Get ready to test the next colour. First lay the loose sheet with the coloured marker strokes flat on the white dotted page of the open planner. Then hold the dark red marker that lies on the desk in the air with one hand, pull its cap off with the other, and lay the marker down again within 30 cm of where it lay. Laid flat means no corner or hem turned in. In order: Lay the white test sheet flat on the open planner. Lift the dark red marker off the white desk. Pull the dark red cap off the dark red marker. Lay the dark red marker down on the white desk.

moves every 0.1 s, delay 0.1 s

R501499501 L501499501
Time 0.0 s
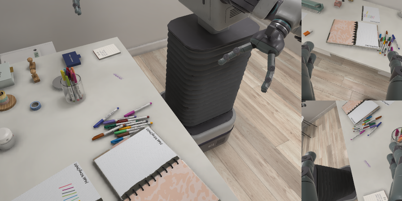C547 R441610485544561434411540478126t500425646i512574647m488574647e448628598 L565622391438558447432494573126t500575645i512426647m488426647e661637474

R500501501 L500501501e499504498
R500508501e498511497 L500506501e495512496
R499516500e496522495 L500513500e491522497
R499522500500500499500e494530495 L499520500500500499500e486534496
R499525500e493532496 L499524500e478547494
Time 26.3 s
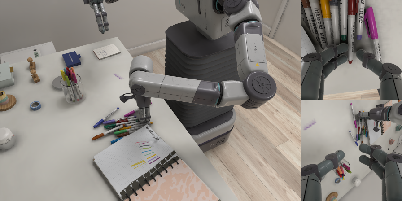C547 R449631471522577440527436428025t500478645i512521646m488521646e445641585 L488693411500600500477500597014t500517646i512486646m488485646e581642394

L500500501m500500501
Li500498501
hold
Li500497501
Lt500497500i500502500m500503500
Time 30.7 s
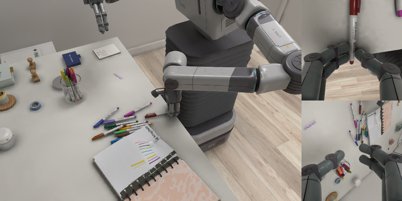C547 R449631471522577440527436428025t500478645i512521646m488521646e445641585 L517693418500600500477500597011t500514645i512486646m488487646e607622393

L487499498t500501500m500498500
L485499497
L487498498
L490498499
L495499500
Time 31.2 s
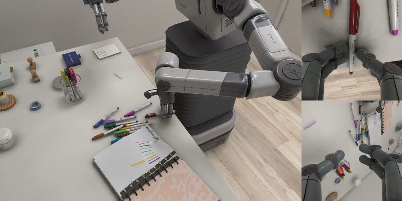C547 R448631471522577440527436428025t500478645i512521646m488521646e445641585 L510693416500600500477500597015t500516645i512484646m488485646e601629393

L499500500
Lt500501501i500500501
L501500501m500499501
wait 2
Lt500498500i500502500m500502500
Lt500495500i500505500m500505500
hold
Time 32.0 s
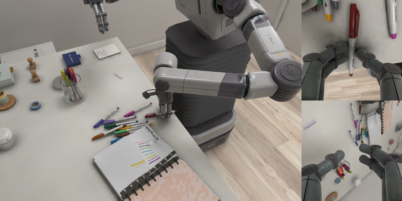C547 R448631471522577440527436428025t500478645i512521646m488521646e445641585 L509693416500600500477500597014t500516645i512485647m488485647e600630393

Lt500495500i500505500m500505500
Lt500501500i500505500m500505500
Lt500498499i500501499m500501499
Lt500495497i500503498m500503498
Lt500491497i500504498m500504498
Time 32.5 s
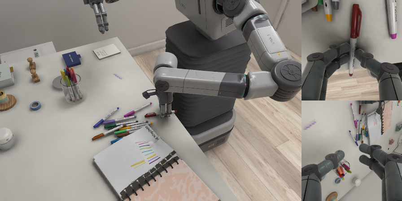C547 R449631471522577440527436428025t500478645i512521646m488521646e445641585 L509693416500600500477500597007t500514646i512490647m488490647e600630393

Lt500491497i500505498m500505498
Lt500495499i500503499m500503499
hold
hold
L501500501
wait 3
L502500501
L506500502
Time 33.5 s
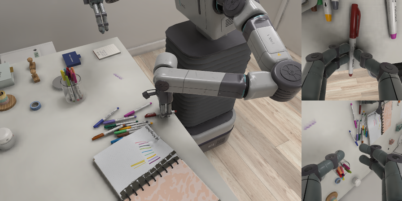C547 R448631471523577440527436428025t500478645i512521646m488521646e445641585 L509693416500600500477500597005t500511645i512489646m488489646e600630393

L512500504
L517500505
L520500506
L518500505
L513500504
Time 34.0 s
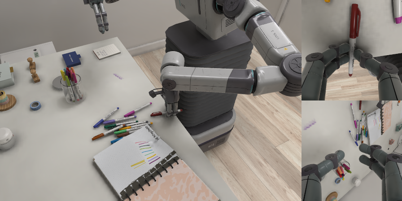C547 R449631471523577440527436428025t500478645i512521646m488521646e445641585 L516693417500600500477500597005t500512645i512489646m488489646e605624393

L507500503
hold
hold
L501498501
hold
hold
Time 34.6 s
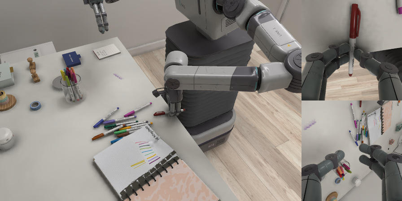C547 R448631471523577440527436428025t500478645i512521646m488521646e445641585 L518693418500600500477500597005t500512645i512489646m488489646e607620393

hold
Lt500496498i500503499m500503499
Lt500499500i500501500m500501500
L501499502t500501500i500499500m500499500
Lt500501500i500499500m500499500
Lt500502500i500498500m500498500
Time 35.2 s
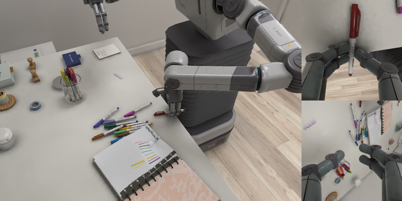C547 R448631471522577440527436428025t500478645i512521646m488521646e445641585 L518693418500600500477500597007t500512645i512488647m488488647e608620393

Lt500503500i500498500m500498500
Lt500504500i500497500m500497500
Li500497500
Lt500503500
hold
Lm500499500
hold
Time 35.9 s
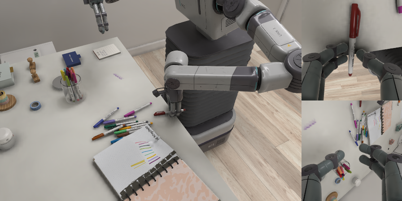C547 R448631471522577440527436428025t500478645i512521646m488521646e445641585 L518693418500600500477500597015t500517645i512485646m488485646e608620393

Lm500499500
L501498501
hold
L505498502
L509498503
L514498504
L517498505
L515498505
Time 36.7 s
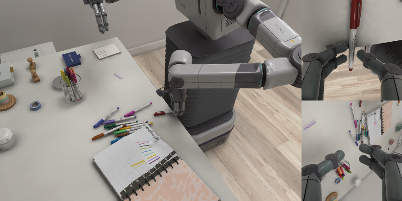C547 R449631471523577440527436428025t500478645i512521646m488521646e445641585 L522693419500600500477500597016t500517645i512484646m488484646e610616393

L511499504
L507500502
L503502500
L501502501
L500501501
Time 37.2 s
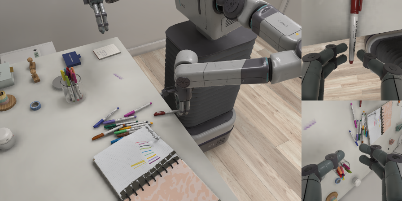C547 R448631471523577440527436428025t500478645i512521646m488521646e445641585 L527694420500600500477500597016t500517645i512484646m488484646e613609394

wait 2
Lt500499500i500501500m500501500
Lt500496500i500505500m500504500
hold
Lt500496500i500505500m500505500
Lt500496500i500505500m500505500
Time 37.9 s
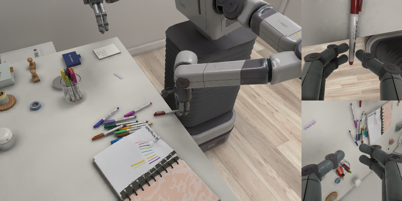C547 R448631471523577440527436428025t500478645i512521646m488521646e445641585 L526694420500600500477500597010t500515645i512488647m488487646e613610394

Lt500501500i500505500m500505500
Lt500497499i500502499m500502499
Lt500487494i500509496m500508496
Lt500477488i500515492m500514492
Lt500475486i500518490m500517491
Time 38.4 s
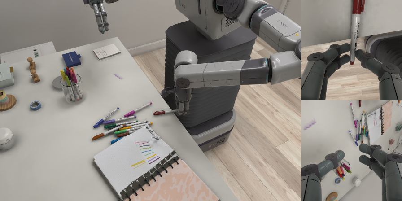C547 R448631471523577440527436428025t500478645i512521646m488521646e445641585 L526694420500600500477500597006t500513645i512490647m488490646e613610394

Lt500476487m500518491
Lt500477488i500518491
hold
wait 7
R501501499 L501491501
R502504497499500500500t500504499i500498500m500498500 L501482501
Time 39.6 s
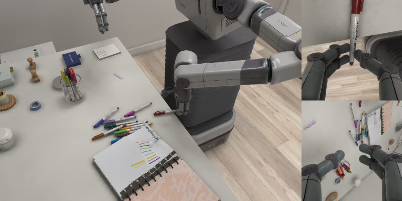C547 R448631471523577440527436428025t500478645i512521646m488521646e445641585 L526694420500600500477500597004t500511644i512491646m488490646e613610394

R503506496t500501500i500499500m500499500 L500473501
R503508494t500504499i500498500m500498500 L499467503501499500500
R503510492t500508498i500494499m500494499 L491466508504499502500
R503512491t500499501i500500501m500500501 L481469513508498503500
R503514490 L471476518512498504500
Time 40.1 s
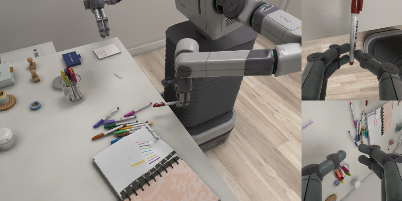C547 R450636468523577440527436429019t500483644i512518646m488518646e446643583 L525681421499600503476497597004t500511644i512490646m488490646e615605395

R504516488 L465483522515498504500
R506517487i500501500m500501500 L462487524516497505500
R506517487t500499500 L460487526516497505500
R505515489 L461488526516497505500
R505513490 L461489526516497506500
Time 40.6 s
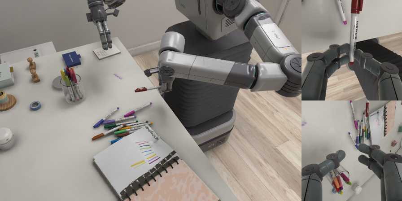C547 R452645460523577440527436428022t500480646i512519647m488519647e448647580 L505671433490595529473470591004t500511644i512490646m488490646e601626392

R505512490 L461489525516496506500
R504511492 L464490523515497505500
R504509494 L469491521513497505500
R504507495 L474492518510497504500
R503504496 L481494513507498503500
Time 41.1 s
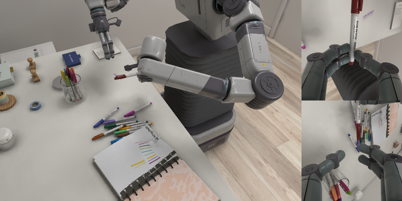C547 R454652455523577440527436428023t500479646i512519647m488519647e450650576 L485666446480582554472443577004t500511644i512490646m488490646e585643395

R502503498 L488496509505499502500
R501501499 L494497505
L499498503501500501500
hold
hold
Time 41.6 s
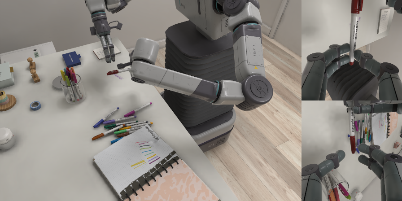C547 R455654453523577440527436428023t500479646i512519647m488519647e451650575 L479665450477576560472436571004t500511644i512490646m488490646e580647397

R502505495500499500500
R504512489 Lt500478489i500519491
R506516485
R506517485
R506515487 L500498501
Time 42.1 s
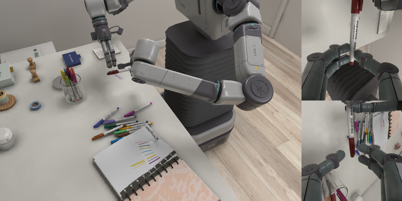C547 R456659449523577440528436429023t500479646i512519647m488519647e452652572 L479665450476576560473435571004t500511644i512490646m488490646e581647397

R504511491
R503505496
hold
hold
Rt500504500i500497500m500497500
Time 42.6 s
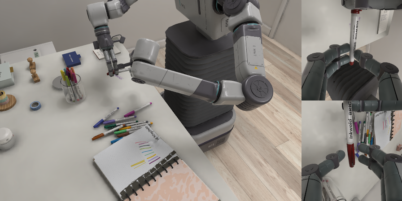C547 R458664444523577440528436429023t500479646i512519647m488519647e454653569 L479665450476576560473435571004t500511645i512490646m488490646e580647397

Rt500506500i500495500m500495500
Ri500495500m500495500
Rt500506500i500495500m500495500
Rt500506500i500495500m500495500
Rt500506500i500495500m500495500
Rt500501500i500494500m500495500
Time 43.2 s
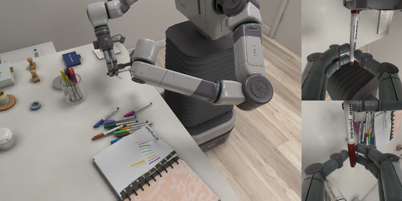C547 R458664444523577440528436429009t500487646i512513647m488513647e454653569 L479665450476576560473435571004t500511645i512490646m488490646e580647397

Rt500506497i500496498m500496498
Rt500515492i500490495m500490495
Rt500524487i500485492m500485492
Rt500524487i500483492m500484492
Rt500521488
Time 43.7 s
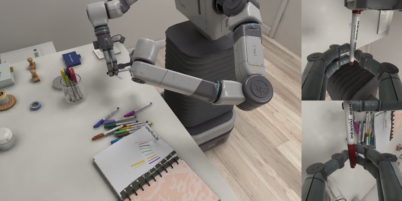C547 R458664444523577440528436429003t500490645i512510646m488510646e454653569 L479665450476576560473435571004t500511645i512491646m488490646e581647397

Rt500513493i500487494m500489495
Rt500507497i500492497m500493498
Rt500502500i500497499m500498500
Rt500501500i500498500m500499500
Ri500499499m500499499
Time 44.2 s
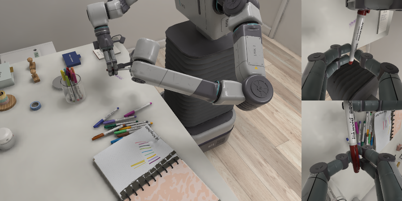C547 R458664444523577440528436429000t500498642i512506645m488505644e454653569 L479664450476576560473435571004t500512645i512492646m488490646e581647397

Rt500501499i500500499m500500499
Rt500500499i500500499m500500499
Rt500499499i500501499m500501499
Rt500498499i500502499m500502499
Rt500493500i500506500m500506500
Rt500486502i500512501m500511502 Lt500477487i500516492m500520490
Rt500484503i500511502m500511503
Rt500485503i500506501
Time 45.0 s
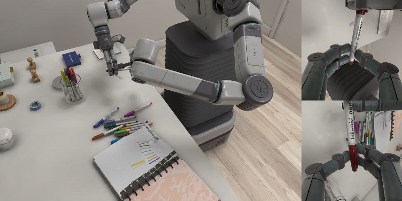C547 R458664444523577440528436429006t500490642i512514645m488511644e454653569 L479665450476576560473435571004t500512645i512492646m488490646e581647397

Rt500494502i500502501m500505501
Rt500499501
hold
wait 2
R500498502t500501500
R500496503t500506498i500496499m500496499
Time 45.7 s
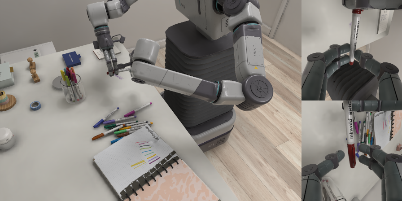C547 R458664444523577440528436429024t500479645i512520646m488520646e454653569 L479665450476576560473435571004t500512645i512491646m488490646e580647397

R500496503t500502500i500498500m500499500
R500496503t500505498i500496499m500497499
Rt500511496i500491497m500492497
Rt500500501i500500501m500500501
Rt500504499i500497499m500497499
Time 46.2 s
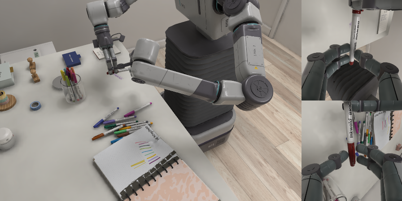C547 R457663445523577440528436429010t500487643i512514645m488514644e453653570 L479665450476576560473435571004t500512645i512491646m488490646e580647397

Rt500493503i500504502m500503502
Rt500499502i500500501m500500501
Rt500501502i500498502m500498502
Rt500504500i500496500
Rt500506500i500495500m500495500
